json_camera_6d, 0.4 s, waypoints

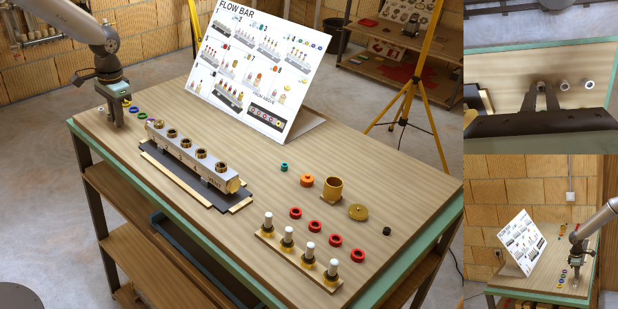R -317 -98 1167, -2 80 59, -68 -44 58, 16. Base. Camera 668, 2 -80 -59
{"arm": {"position": [-0.317, -0.098, 1.167], "rotation": [-0.730, 0.397, -0.557, -0.684, -0.444, 0.579], "gripper": 0.016}, "base": [0.000, 0.000, 0.000]}

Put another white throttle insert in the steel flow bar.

{"arm": {"position": [-0.293, -0.125, 1.125], "rotation": [-0.730, 0.397, -0.556, -0.683, -0.444, 0.580], "gripper": 0.000}, "base": [0.000, 0.000, 0.000]}
